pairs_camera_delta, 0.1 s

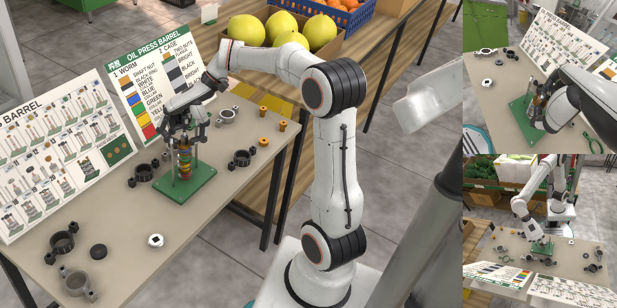R -138 -26 1225, -1 91 42, -100 -2 2, 17, tips 24 40 155, 24 92 157, 9 64 88, -14 61 79, -31 59 72. Base. Camera 959, 6 -74 -67

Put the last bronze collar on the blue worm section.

position x=+0 y=+1 z=+0 grip=-1 thumb thumb_x=+0 thumb_y=-1 thumb_z=+0 middle middle_x=+0 middle_y=-1 middle_z=+0 ring ring_x=+0 ring_y=+0 ring_z=+0 little little_x=+1 little_y=-1 little_z=+1 | base forward=+0 left=+0 turn_left=+0.0
